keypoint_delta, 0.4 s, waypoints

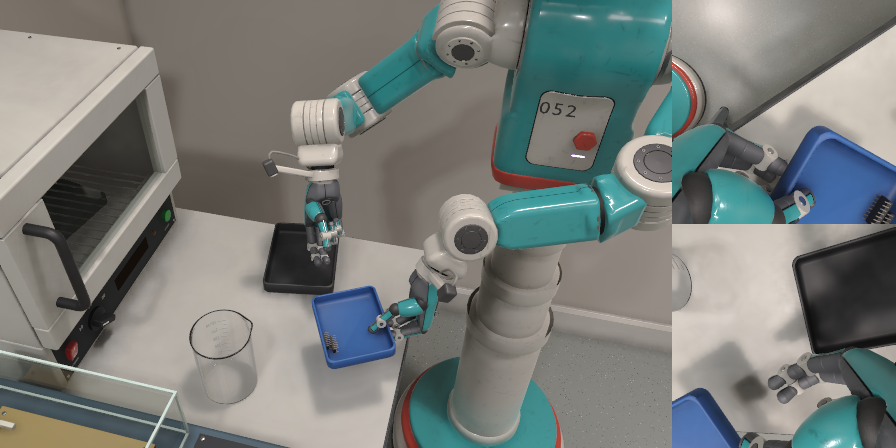R -19 561 570, 21 36 -91, -18 93 32, 28, tips 10 12 82, 16 50 83, 5 49 83, -6 26 44, -14 26 39. L 45 591 466, -91 36 -22, -39 -92 9, 0, tips 10 -25 81, 14 -34 83, 3 -34 82, -8 -32 80, -19 -32 72. Camera 671, 0 67 74, 100 1 0

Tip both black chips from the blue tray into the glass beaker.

R500500500506467488494533512t500480500i498520499m498521500r498543536l495542529 L500500500t499481491i498517491m500502499r500502499l503503498
